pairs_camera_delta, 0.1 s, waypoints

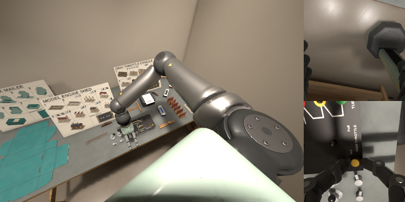R -154 230 707, 0 65 76, 41 69 -59, 16, tips 0 -18 145, 23 97 134, 0 16 147, -23 100 132. L -548 337 181, 0 66 75, 82 -43 37, 126, tips 0 76 145, 23 -74 147, 0 -74 147, -23 -74 147. Base. Head -34 49. Camera 742, 0 -66 -75

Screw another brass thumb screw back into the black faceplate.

R: position x=+0 y=+0 z=+0 rotation rx=+0.2 ry=-27.3 rz=-31.8 grip=-4 thumb thumb_x=+0 thumb_y=+2 thumb_z=+0 index index_x=+0 index_y=+6 index_z=-6 middle middle_x=+0 middle_y=-4 middle_z=+0 ring ring_x=+0 ring_y=+2 ring_z=-2 | L: position x=+0 y=+0 z=+0 rotation rx=+0.0 ry=-0.1 rz=+0.1 | base forward=+0 left=+0 turn_left=+0.0 | head pan=+0.2 tilt=+0.0
